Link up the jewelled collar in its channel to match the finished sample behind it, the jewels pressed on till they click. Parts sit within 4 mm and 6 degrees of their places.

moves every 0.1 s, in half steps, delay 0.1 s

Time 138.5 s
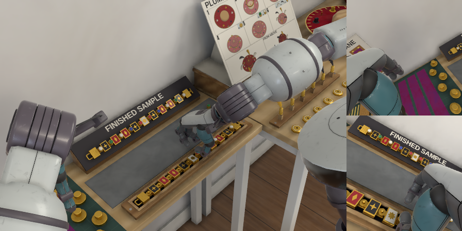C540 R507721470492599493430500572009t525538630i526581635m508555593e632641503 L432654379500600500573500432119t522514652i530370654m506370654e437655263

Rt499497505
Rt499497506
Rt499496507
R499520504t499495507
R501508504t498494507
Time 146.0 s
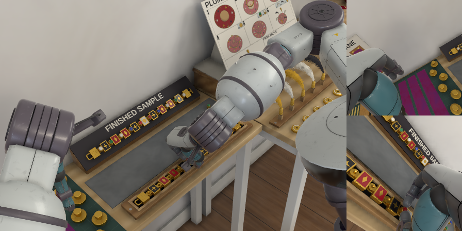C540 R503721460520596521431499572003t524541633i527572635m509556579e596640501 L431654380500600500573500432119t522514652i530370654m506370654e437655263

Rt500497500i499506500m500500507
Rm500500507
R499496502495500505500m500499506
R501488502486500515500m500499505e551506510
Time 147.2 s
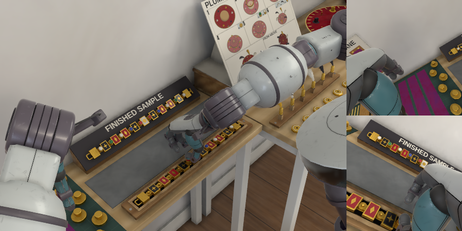C540 R499720463492599493431500572011t524536632i526581636m509555593e621649505 L431654380500600500573500432119t522514652i530370654m506370654e437655263

R504528499
hold
Rt499496505
Rt499495505
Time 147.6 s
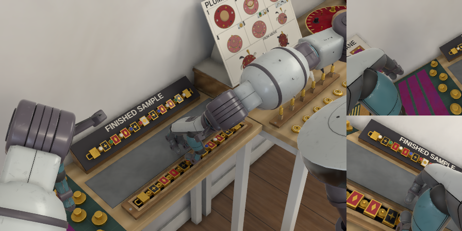C540 R500721463492599493430499572008t525539629i526581636m509555593e622650505 L431654380500600500573500432119t522514652i530370654m506370654e437655263

Rt499494506
R499518502t499493507
R499506502t498492507
R501490502t498492508
R508478510502508501500t498492507
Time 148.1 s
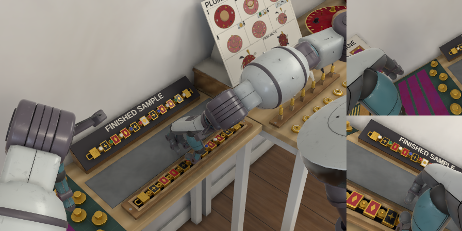C540 R499721463492599493430499572009t525539631i526581636m509555593e622650505 L431654380500600500573500432119t522514652i530370654m506370654e437655263

R519470522502518501500e515482498
R536474545500534500500t500501499e524484496
R550484567501550498500t501504496e532492498
R562496585501562498500e532496496
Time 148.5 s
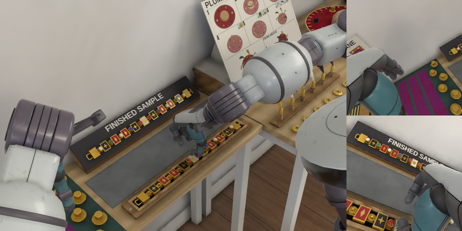C540 R503716467491599494440499580016t523531638i526581636m509555593e625647504 L431654380500600500573500432119t522514652i530370654m506370654e437655263

R567500592501568498500t501503497
R568504595501570498500
R570510595501570498500
R565522590501566496500e519508499
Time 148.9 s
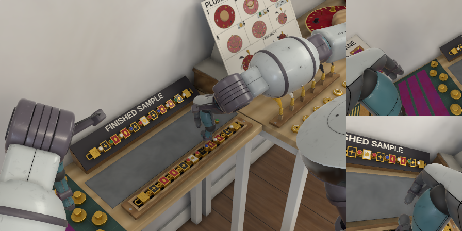C540 R516715486488599497481500598012t524535634i526581636m509555593e633648504 L431654380500600500573500432119t522514652i530370654m506370654e437655263

R557532579501560496500e508510500 Le499500504
R542534559503544497500e498512501
R527528538501528496500e498514501 Le498506501
R511512520501514498500
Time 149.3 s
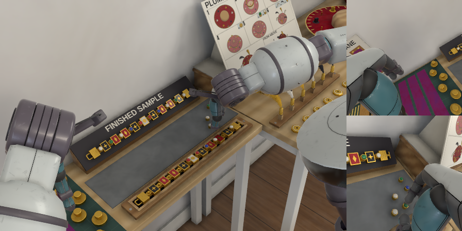C540 R526720501489599501519501598012t524536633i526581636m509555593e637651504 L431654380500600500573500432119t522514652i530370654m506370654e437656263

hold
hold
hold
hold
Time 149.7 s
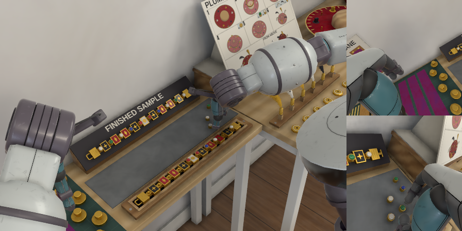C540 R529722504489599502527501596012t524536633i526581636m509555593e637651504 L431654380500600500573500432119t522514652i530370654m506370654e437655263

hold
R501506511
R503512519502502501500
R503522519
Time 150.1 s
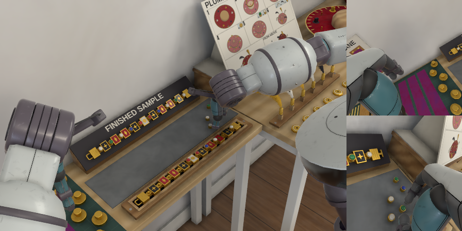C540 R528722505490599502527500596012t524536633i526581636m509555593e636652504 L431654380500600500573500432119t522514652i530370654m506370654e437655263

R503526511i500498500
R501524502t500503500i501495500
R500518500i501495500
R500510500t500504500i501495500
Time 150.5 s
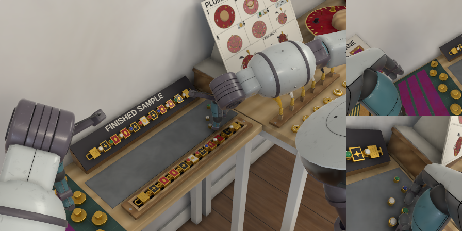C540 R529727508490599503528500596010t524536633i526579636m509555593e637654504 L431654380500600500573500432119t522514652i530370654m506370654e437655263

R500504500i501495500
Ri500495500
Rt500503500i500495500
Rt500503500i500495500
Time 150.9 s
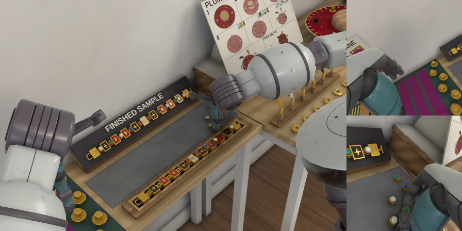C540 R529728508489599503528500596003t524540633i527573635m509555593e637654504 L431654380500600500573500432119t522514652i530370654m506370654e437655263

Rt500500499i500499500
Rt500502498i500497498m500500498
Rt501505498i501495497m500499496
Rt501506498i501495497
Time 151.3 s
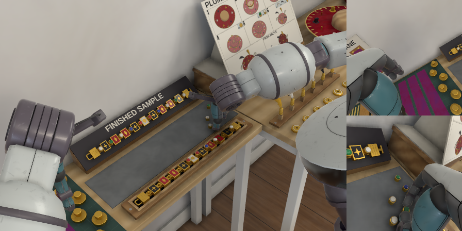C540 R529728508489599503528500596002t524540633i527571635m509555592e637654504 L431654380500600500573500432119t522514652i530370654m506370654e437655263

R500496500t501507498i501494498m500500496
R500488500m500500496
R500474500m500500496
R500462500t501504499i501495498m500500496
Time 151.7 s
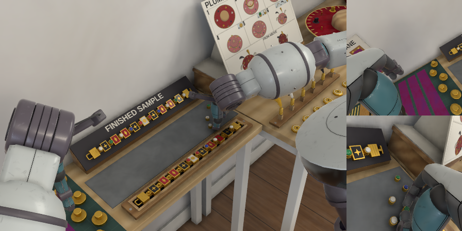C540 R529727508490599503528500596000t524542632i527570635m509554587e637654504 L431654380500600500573500432119t522514652i530370654m506370654e437655263

R501456496500496500500t501502500i501497499m500500496
R500456492500488500500e516480496
R503464482500474500500m500501498e531482492
R503478472500458500500i500497498e546490490 Le501500498
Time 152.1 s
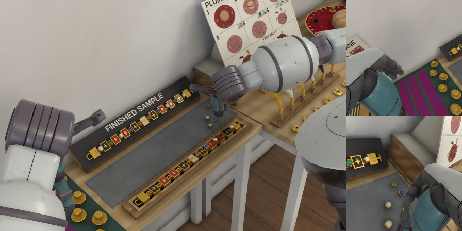C540 R529720507489599503526500597001t524541633i527570636m509554583e639651503 L431654380500600500573500432119t522514652i530370654m506370654e437655263

R506492462500444500500t500504498
R506502456498434499500i500496498m500500499
R504498453498430499500t501505498m500501498
R507500452499430502500t501505498i501495497
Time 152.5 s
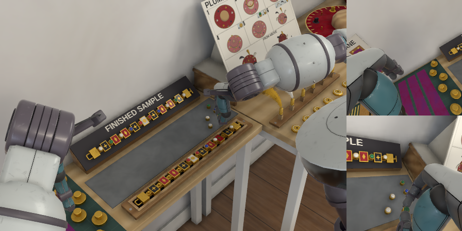C540 R530716500490599499489500599001t524541633i527570635m509555581e650651501 L431654380500600500573500432119t522514652i530370654m506370654e437655263

R506504454499432502500t501506498i501494497e571512475
R506510456499436502500m500500499e566510476
R503516464498448501500t501507498
R502520476497464503500i501493497
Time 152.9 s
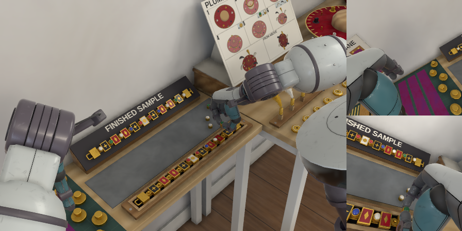C540 R531717491492600496449500586001t524541633i527570635m509556579e663653497 L431654380500600500573500432119t522514652i530370654m506370654e437655262

R499518487497478503500
hold
Rt501506498i501494497
R500500500t501504499i501496498
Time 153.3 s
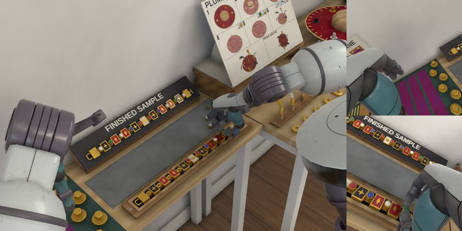C540 R531720486492599493431499572001t524542633i527570636m509556579e667655496 L431654380500600500573500432119t522514652i530370654m506370654e437655262

Rt501503499m500500501
R500502500
R499506504m500499502
R498510506t500503499i500497499
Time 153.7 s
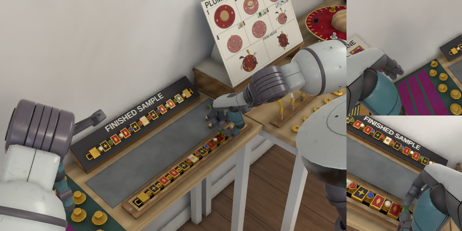C540 R531720486491599492431499572001t524541634i527570636m509556579e668655495 L431654380500600500573500432119t522514652i530370654m506370654e437655262

R499514504t500501500i500499500m500500499
R499514502t500499500i500501500
R500510500m500501499
Ri500501499
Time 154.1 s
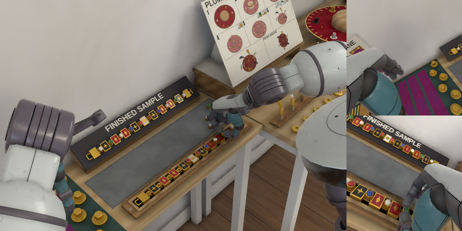C540 R531722487492599492431500572002t524541634i527571636m509555579e667656496 L431654380500600500573500432119t522514652i530370654m506370654e437655262

Rt500499500i500501500
Rt500497500i499503500
Rt500492501i499509500m500499504
Rt500493499i498512499m500498508
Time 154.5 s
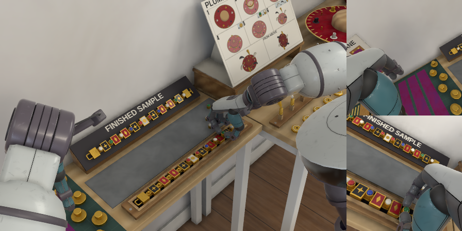C540 R531723487491599492431499572004t524539634i527572636m509556579e667656496 L431654380500600500573500432119t522514652i530370654m506370654e437655262

Rt500497499i499508499m500498509
Rt500501499i500502500m500500507
R502494501t500503500m500500505
R502484501i500498500m500501504
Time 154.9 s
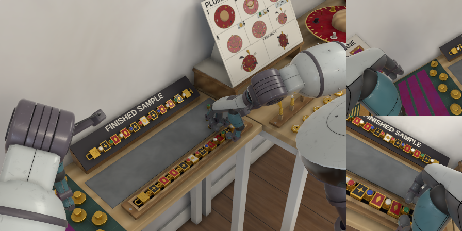C540 R531723487491599492431499572014t524534633i526583635m509554589e667656496 L431654380500600500573500432119t522514652i530370654m506370654e437655262

R498478506m500500503
R491480512
R485490517
R482498520
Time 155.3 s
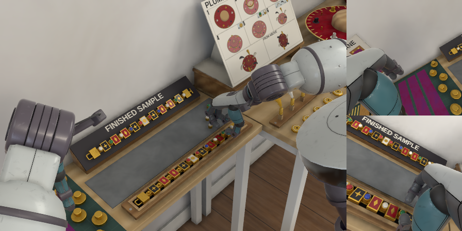C540 R531719488491599493431499572011t524536633i526581635m509554593e667655496 L431654380500600500573500432119t522514652i530370654m506370654e437655262

R485508517
R494518507
R501524498e498500501
R505528497
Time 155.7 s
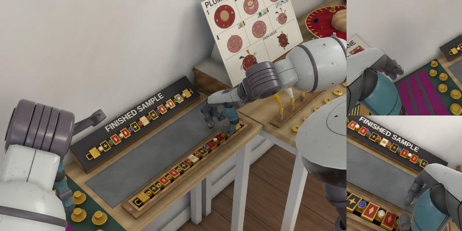C540 R528720491492599492431500572011t524536632i526581635m509554593e665655497 L431654380500600500573500432119t522514652i530370654m506370654e437655262

R504530499t500498502
Rt500496504
Rt500495505
Rt500494506
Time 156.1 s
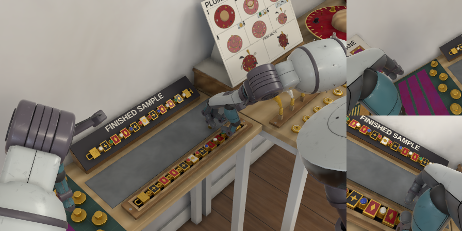C540 R528721491491599492431500572008t525539629i526581635m509554593e665655496 L431654380500600500573500432119t522514652i530370654m506370654e437655263

Rt500493507
R500520500t499493508
R500506500t499492508
R501492502t499492508
R499482510t499491507
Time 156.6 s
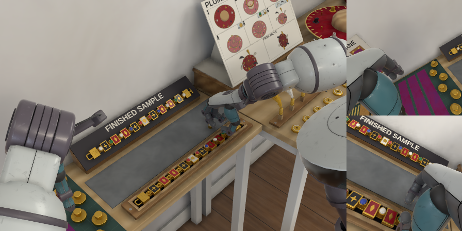C540 R528721491491599492431500572008t524539632i526581635m509554593e665655496 L431654380500600500573500432119t522514652i530370654m506370654e437655263

R497474520
R491478541t500499500
R484492560t501504496
R481514572t501505495e484496506
